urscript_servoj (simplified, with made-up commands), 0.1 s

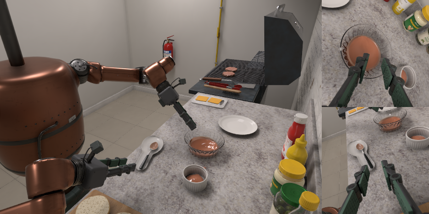R joints 49 47 -31 92 -75 65 -48, 589 -31 1022, 9 85 -52, 99 -12 -3, 31. L joints 51 63 -22 107 -127 83 70, 685 285 1039, 69 -1 -73, 36 -86 35, 32. Torso joints 366. Camera 976 -408 1506, -48 75 -46, 85 52 -3
right: servoj([0.8479, 0.8217, -0.5373, 1.6121, -1.3012, 1.1292, -0.8354])
right: rq_move(197)
left: servoj([0.8895, 1.0916, -0.3881, 1.8647, -2.2211, 1.4449, 1.2177])
left: rq_move(196)
set_torso([0.366])

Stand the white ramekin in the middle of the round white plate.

right: servoj([0.8157, 1.0162, -0.5025, 1.8436, -1.4780, 0.9711, -0.3860])
left: servoj([1.0518, 0.9535, -0.5408, 1.8282, -2.3426, 1.5194, 1.1543])
left: rq_move(122)
